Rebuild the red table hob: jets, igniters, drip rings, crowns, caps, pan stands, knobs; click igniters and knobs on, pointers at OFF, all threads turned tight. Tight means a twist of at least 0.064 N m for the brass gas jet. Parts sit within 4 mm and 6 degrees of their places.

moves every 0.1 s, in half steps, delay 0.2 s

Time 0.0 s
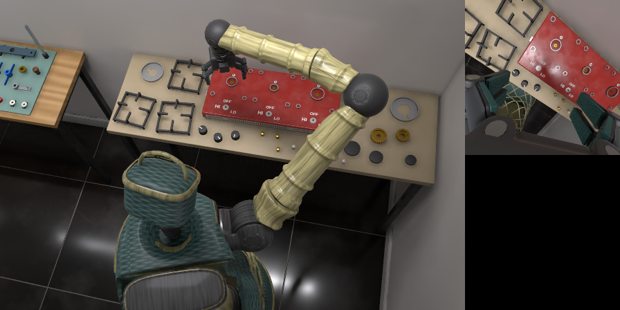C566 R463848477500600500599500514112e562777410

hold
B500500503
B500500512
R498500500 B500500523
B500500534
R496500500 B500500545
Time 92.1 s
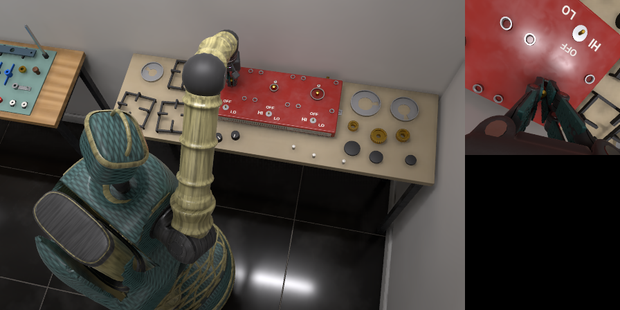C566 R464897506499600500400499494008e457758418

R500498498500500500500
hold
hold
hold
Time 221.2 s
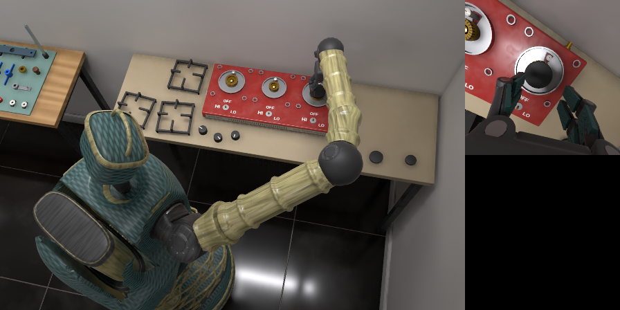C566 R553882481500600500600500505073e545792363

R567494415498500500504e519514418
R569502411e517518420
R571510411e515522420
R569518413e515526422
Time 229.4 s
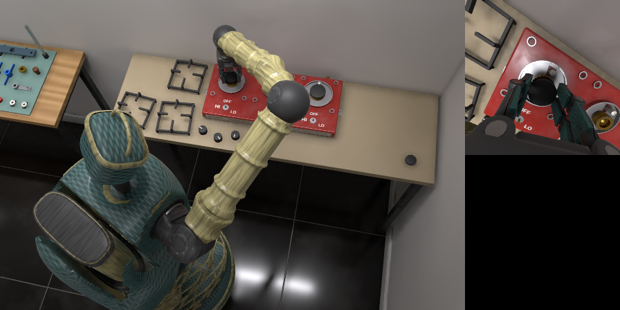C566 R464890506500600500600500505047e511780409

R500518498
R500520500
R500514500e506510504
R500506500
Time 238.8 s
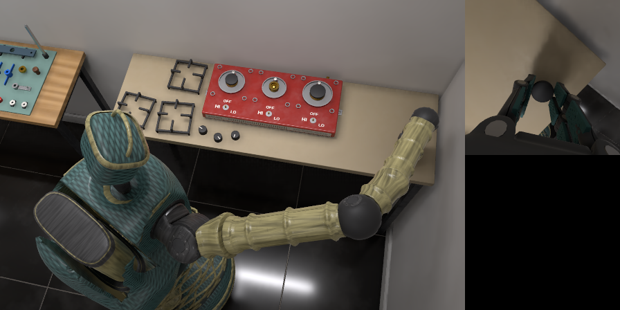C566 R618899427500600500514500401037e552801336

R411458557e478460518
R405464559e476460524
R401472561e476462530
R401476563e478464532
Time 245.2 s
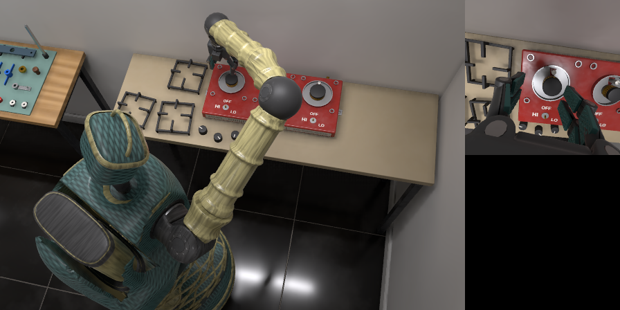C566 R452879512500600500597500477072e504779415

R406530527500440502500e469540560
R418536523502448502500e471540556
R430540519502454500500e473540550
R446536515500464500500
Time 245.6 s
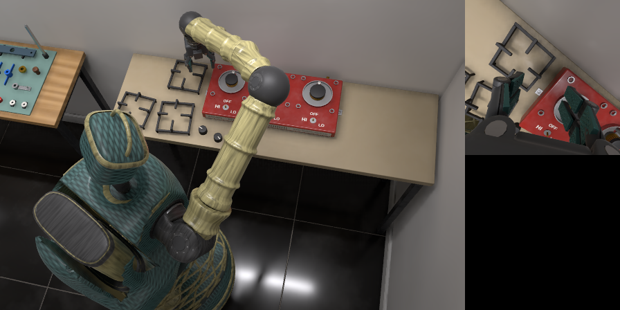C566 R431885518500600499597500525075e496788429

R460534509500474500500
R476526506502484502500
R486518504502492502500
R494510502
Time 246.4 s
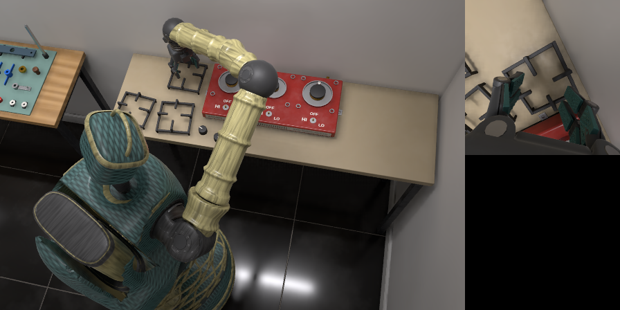C566 R418895522500600500586500551075e492795437

hold
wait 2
R498518500
R496536498e500518512
R496540498e500522514
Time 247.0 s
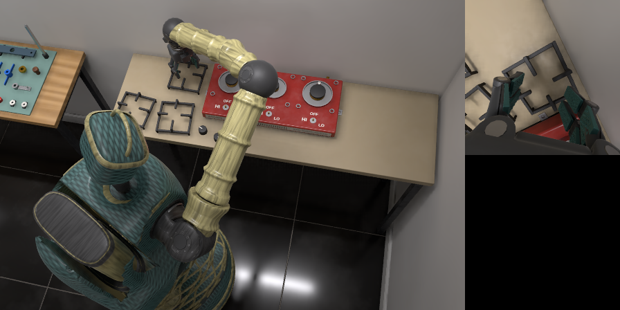C566 R418896522500600500586500551075e491795438

R498534500
R500518500
hold
hold
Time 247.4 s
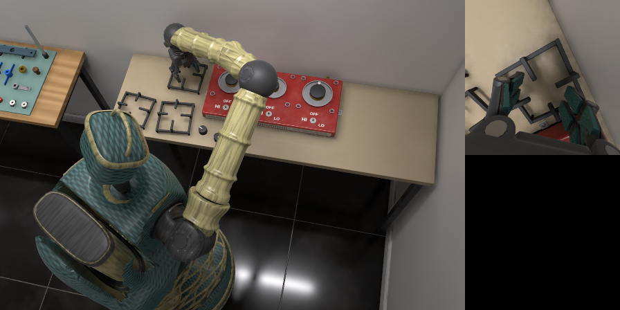C566 R418904522500600500586500551075e491799440

R500500500500498500460
R498500500500498500460
R498500500500500500460
R500500500500500500460
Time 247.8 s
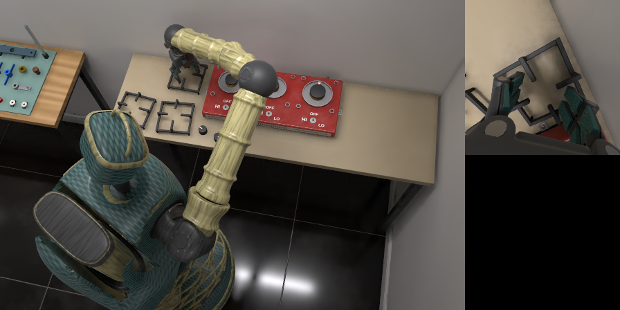C566 R418904522500600500586500551062e491799440

R500500500500500500490
R500500498500500500490
R500500498500500500490
hold
R500500500
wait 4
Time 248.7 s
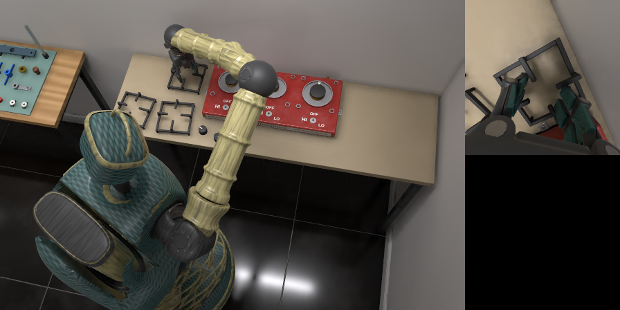C566 R418904522500600500586500551060e491799440

R500492500
R500480500
R500464500
R504450498e506480484
R516436494e516478476
R532432490e524474468
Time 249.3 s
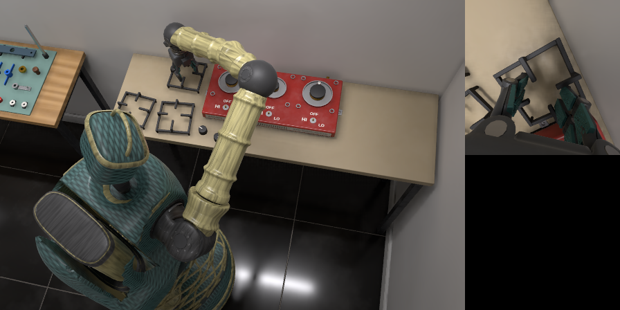C566 R418899522500600500586500551060e492795437

R550438483e537474458
R568448477e547476451
R586462471500498500500e559484445
R598474469e565492441
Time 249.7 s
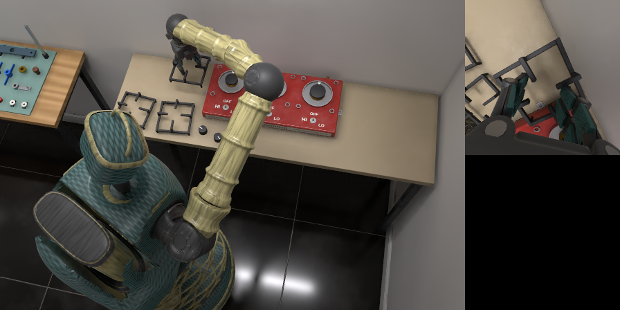C566 R427885519500600500586500552060e500790428

R600490467498498500500e565500443
R598502467e563506447
R586514471500498498500e555510453
R572520475500498498500
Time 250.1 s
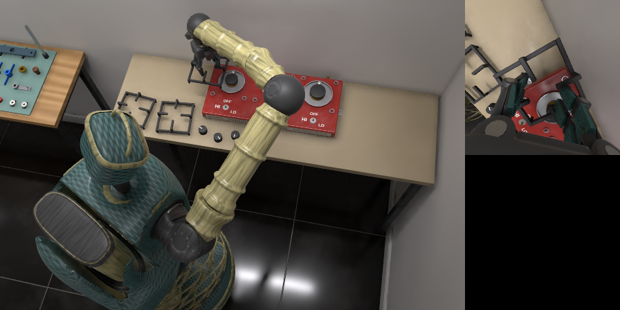C566 R448881512500600500585500553060e515790415

R552520481
R534516488
R518512494
R506504498
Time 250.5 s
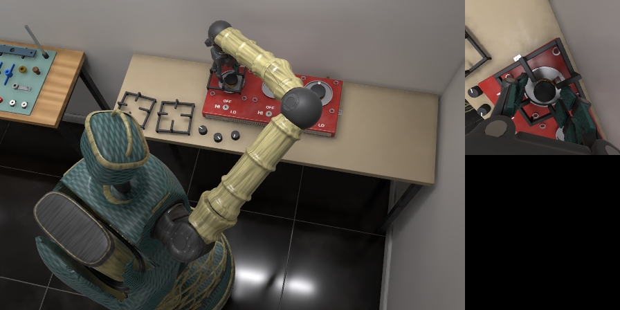C566 R463886507500600500584500554060e522792409

R500500498
hold
R500498500
hold
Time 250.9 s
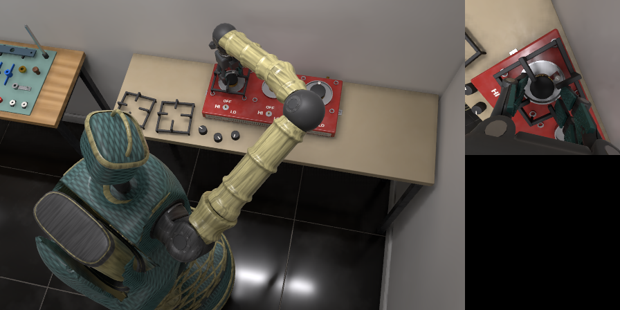C566 R464888506500600500584500554060e522792409

hold
hold
R500506500500498500500
R500516502e508516506
R500516502e506516508
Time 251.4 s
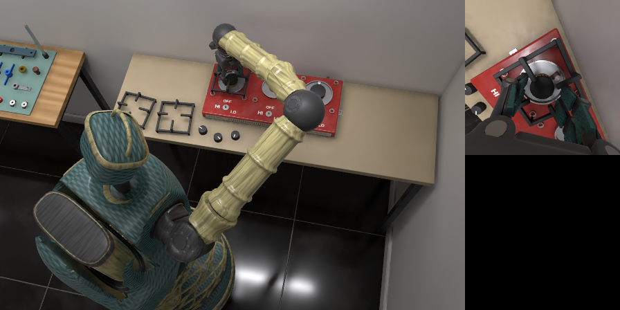C566 R464888506500600500584500554060e523792409

R500512500e502508504
Re500502500
hold
hold
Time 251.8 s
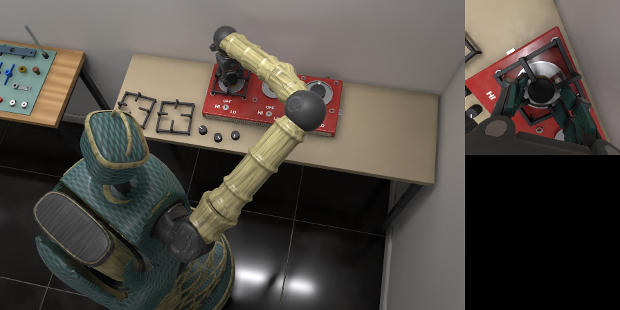C566 R465891506500600500584500554060e524795410

R500502500
hold
hold
R500498500500500500500
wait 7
R500500500500500500512
hold
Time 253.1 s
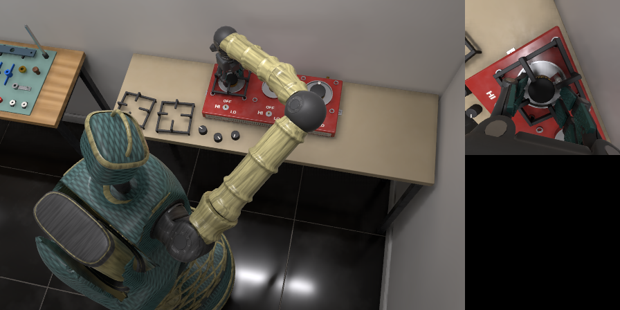C566 R465891506500600500584500554060e524795409

hold
hold
hold
hold
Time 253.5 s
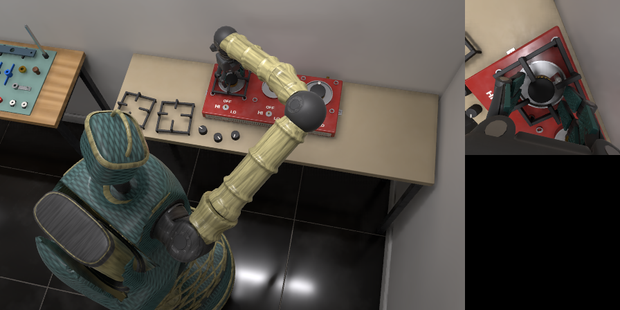C566 R465891506500600500584500554072e524795409

R498494500
R498486500
R498474500
R496462498
R488450494e494482488
R480444488e494478486
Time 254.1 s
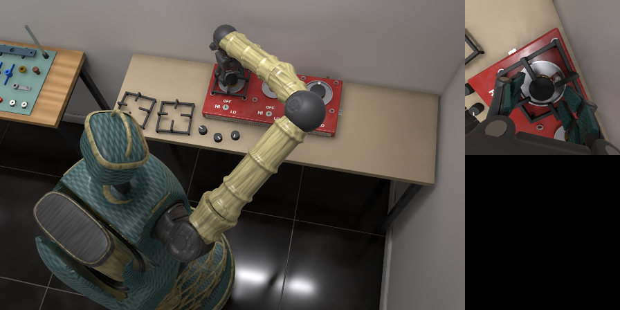C566 R464887506500600500584500554072e523792408

R466448480498498500500
R450454471
R432466461500496500500e480470492
R419478453500496500503e478472494
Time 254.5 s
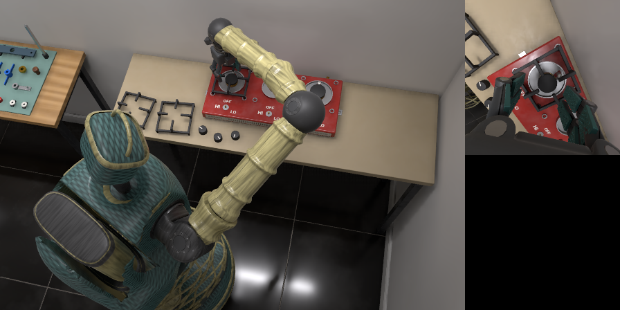C566 R459876503500600500583500555072e520786405

R413492447500496500500e474472500
R409502445e470474506
R407512445498496502500e468478512
R409524445498496502500e466482520
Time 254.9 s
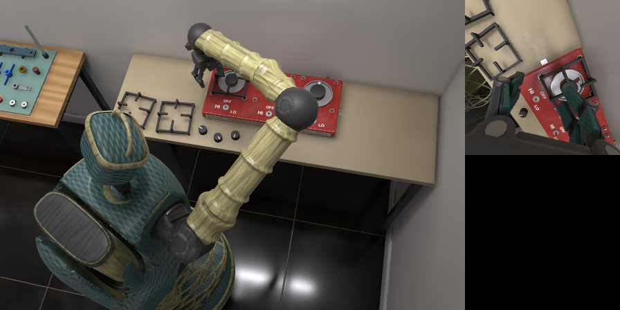C566 R441872492501600501582499558075e514779405

R415534449500496502500e464488526
R421542451500496502500e462492530
R429552457e462498534
R442556465500498500500e466504536
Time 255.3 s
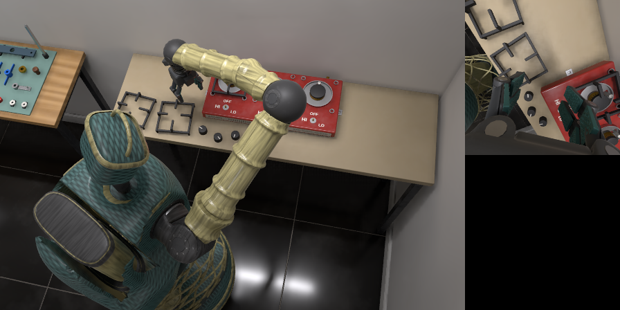C566 R421878480500600500580499560075e505775410

R456554473
R470548482500498502500
R482536490
R490526494
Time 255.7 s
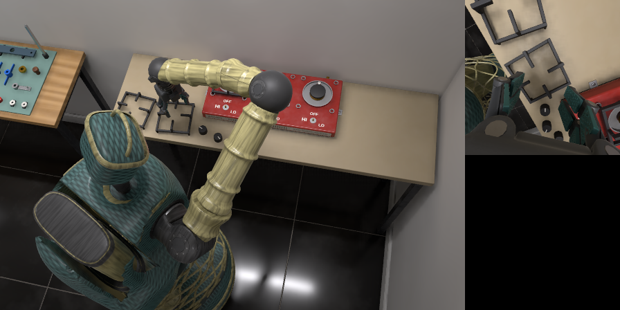C566 R409890473501600500579499561075e498776417

R496514498
R498506498
R500502500
hold
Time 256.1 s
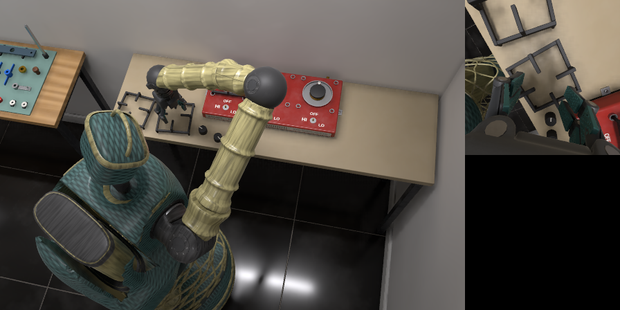C566 R408895472500600500579500561075e497777419

R500500500
hold
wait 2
R500518508e500514514
R498536514e496524526
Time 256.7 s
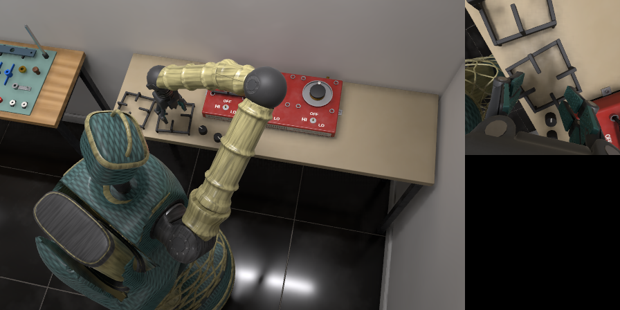C566 R408895472500600500579500561075e497777419

R498542512
R498536504
R500520498500500500500
hold
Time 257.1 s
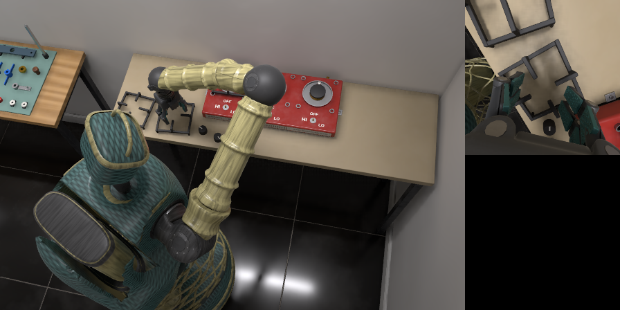C566 R407903474500600500579500561075e495781424

hold
R500500500500500500460
R500500500500500500460
R500500500500500500460
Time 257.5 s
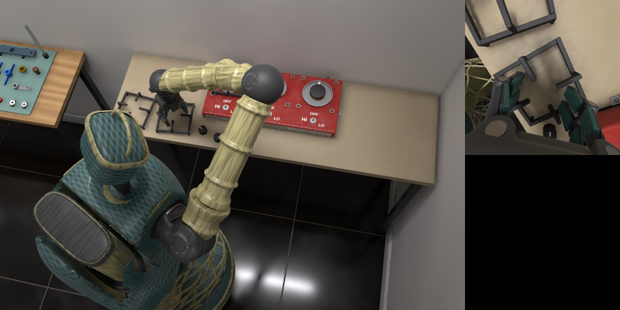C566 R407904474500600500579500561075e495781424

R498500500500500500460
R498500500500500500490
R500500500500500500490
R500500500500500500490
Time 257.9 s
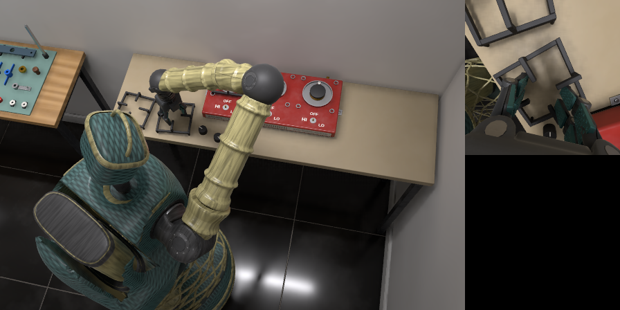C566 R407904474500600500579500561060e495781424

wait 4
R502490500
R504478502
R510462504
R520448504e524488470
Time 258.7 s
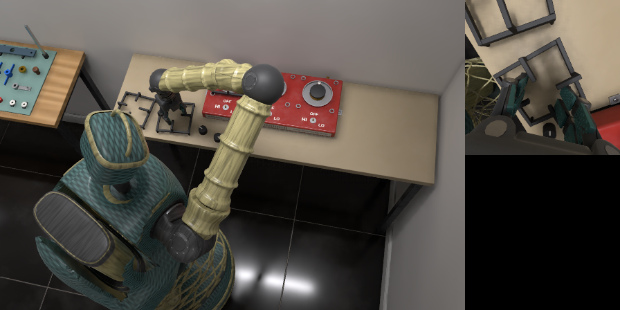C566 R408902474500600500579500561060e496780423

R532436506e537488460
R544430511500502500500e539486454
R560426515e545488447
R572428519e549492443
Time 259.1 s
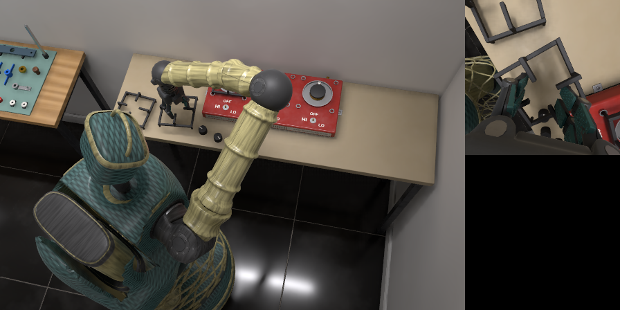C566 R415889476500600500579500561060e503777415

R584434521500502500500e553498441
R594442523e551504445
R602454525500504498500e551510447
R606464527e549514453
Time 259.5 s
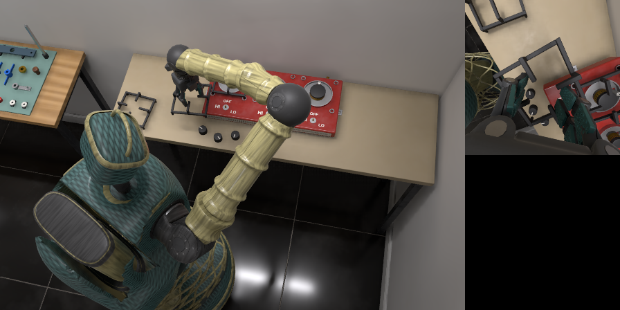C566 R433875480499600500580501560060e515777402

R610474527500502500500e547518457
R612482527500502500500e543520461
R612492527500504498500e540524467
R612500527e536526472
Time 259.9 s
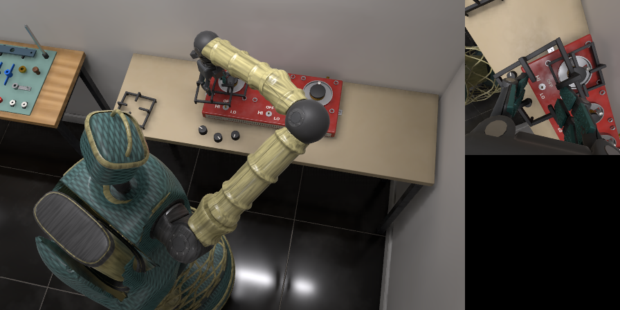C566 R457869486499600500581501559060e525781392

R612510527500502498500e536530476
R610516525500504498500e532532482
R604528523e530534488
R594536523
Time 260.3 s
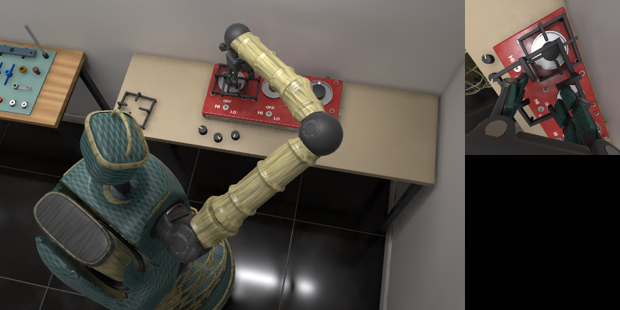C566 R482871492499600499583501556060e534789387

R580542521502502498500
R564544517
R550542513500502498500e516530504
R534538510
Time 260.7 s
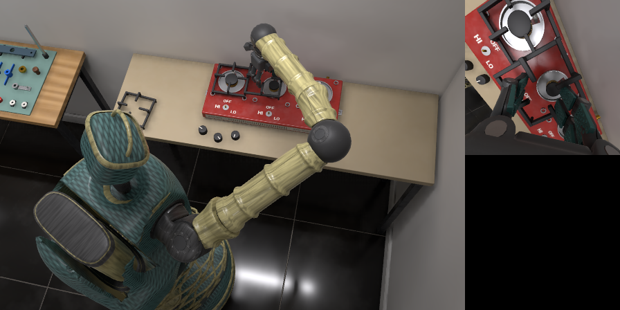C566 R500880496500600500583500555060e539795386

R520528506
R508518502
R502508500
R500502500
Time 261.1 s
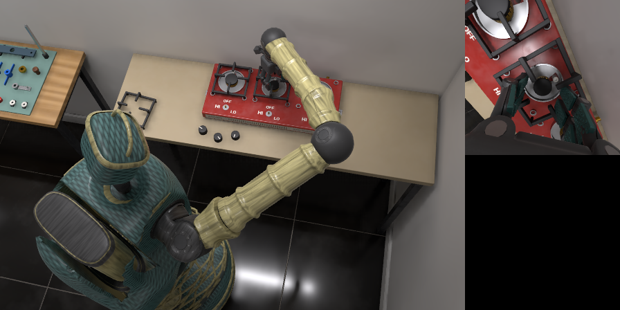C566 R506887497500600500584500555060e541800387

hold
hold
R500498500
hold
hold
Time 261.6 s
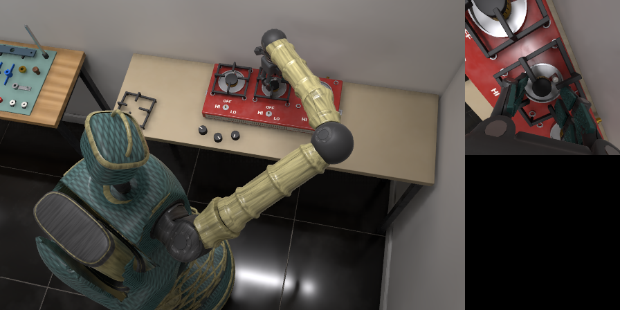C566 R506888497500600500584500555060e541800387

R498496500
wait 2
R498506500
R498516498500502500500
R498516498
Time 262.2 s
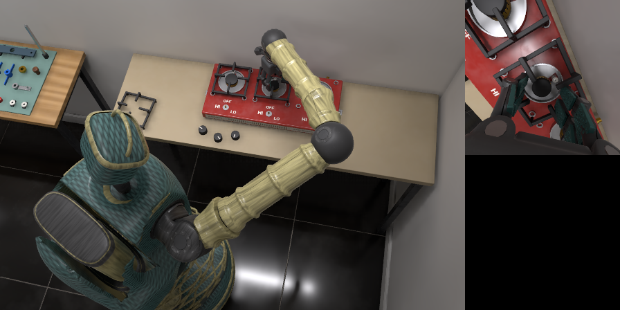C566 R506888498500600500584500555060e541800387

R500512500
hold
hold
R498500500500500500500
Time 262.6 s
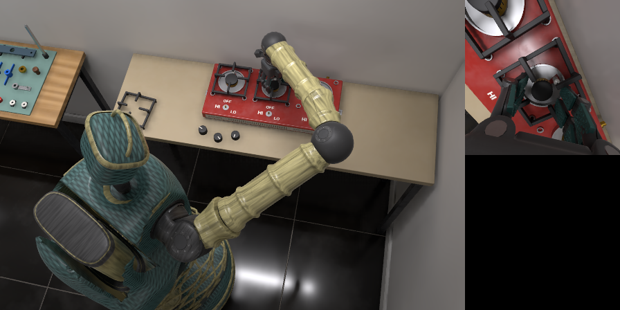C566 R506891497500600500584500554060e541801388

hold
hold
R500500500
R500502500
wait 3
R500498500
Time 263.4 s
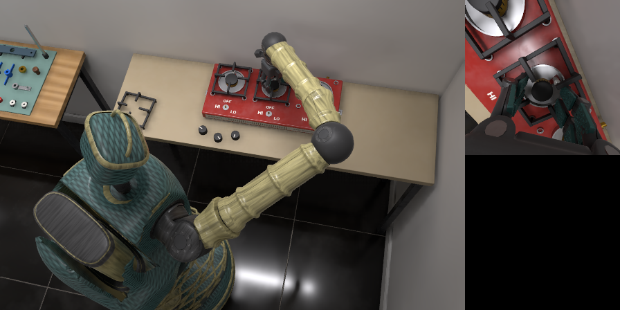C566 R506891497500600500584500554060e541801388

hold
hold
hold
R498500500500500500512
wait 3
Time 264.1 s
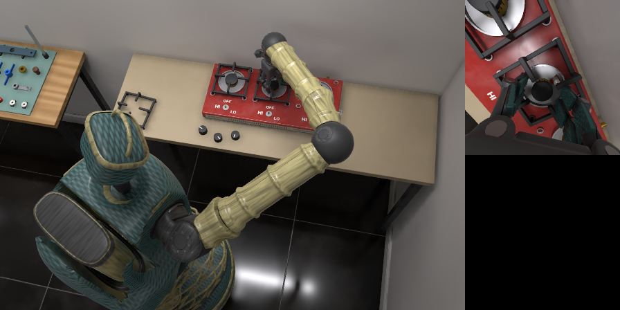C566 R506891497500600500584500554073e541801388

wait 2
R500492500
R500484500
R498472500
R496462500
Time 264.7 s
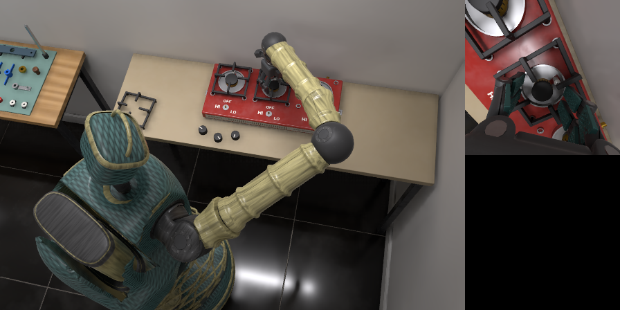C566 R506890497500600500584500554072e541800387

R488450500500496500500e492480492
R478444498500492500500e492480494
R464444498500490500500e488478498
R448446495500486500500e482476504
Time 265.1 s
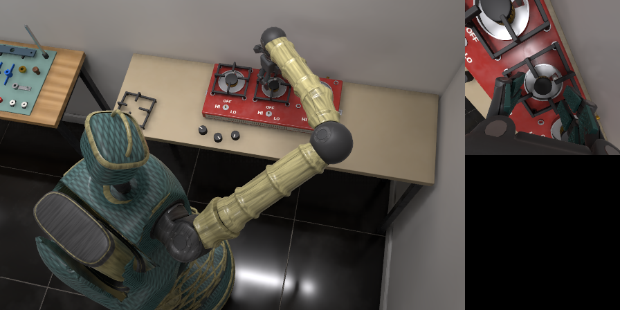C566 R504881497500600500583500556072e539796386

R428454495500478500500e480476510
R412464493500474500500e476478518
R400474491498470500500e474480524
R392482491498468500500e474484530
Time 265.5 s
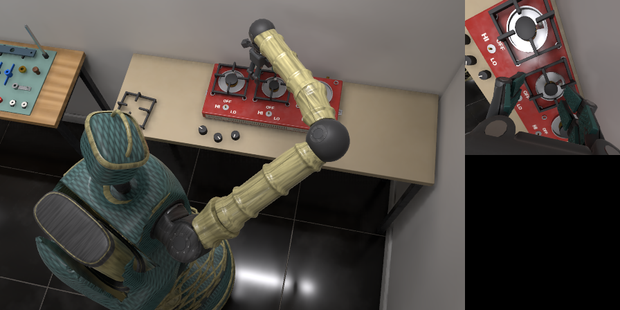C566 R491870496500600501574500567072e535790387

R388488491500466500500e472486536
R386494491500466502503e470488538
R384498489500466502500e465490544
R384500491500466502500e463492548
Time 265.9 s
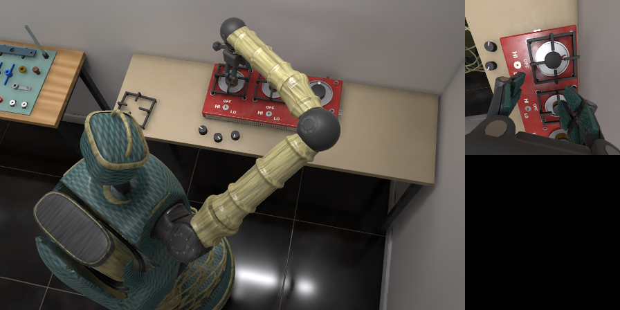C566 R467867494501600500555500583072e528787395

R384502491500466502500e461496552
R384504491500466502500e457498553
R384508489500466500500e453500555
R384512489500466500500e449502557
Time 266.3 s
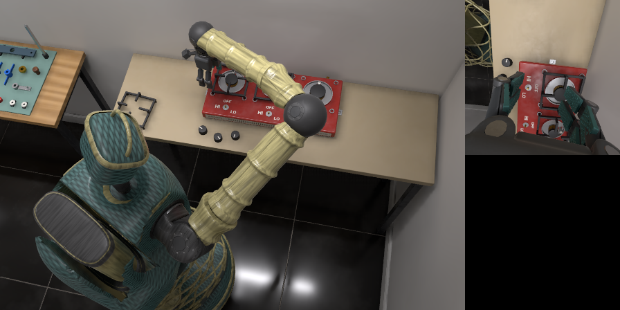C566 R441867491500600500532500595075e519785406

R386514491500466502500e447504559
R386516491500466502500e443506559
R388520489500466502500e439510561
R388524489500466502500e437514561
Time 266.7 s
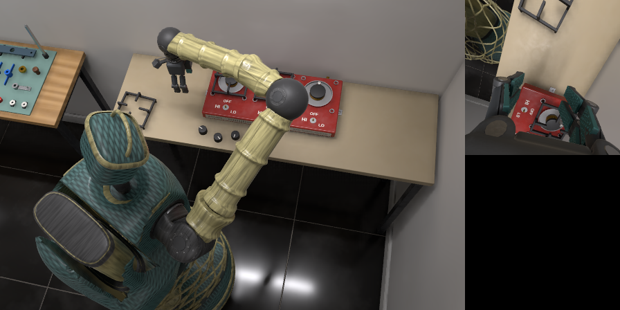C566 R416870489501600500506500600075e506785419

R390530491500466502500e433518563
R394536491500468502500e431522561
R402542491500472502500e433524557
R410548491500474500500e435526553
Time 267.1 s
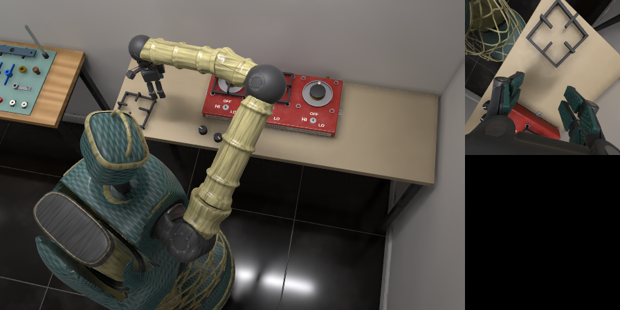C566 R391876487500600500479500598075e491789433

R424550493502478500500e443528545
R440550495500482502500
R458544495500486502500
R470538498502490502500
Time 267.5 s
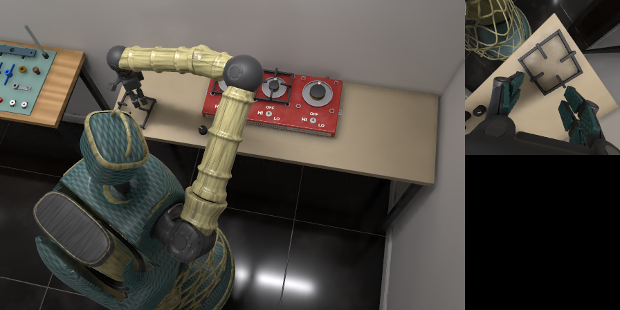C566 R372886485501600500461500592075e478795444

R480528498
R490518498500498500500
R496510500
R500506500
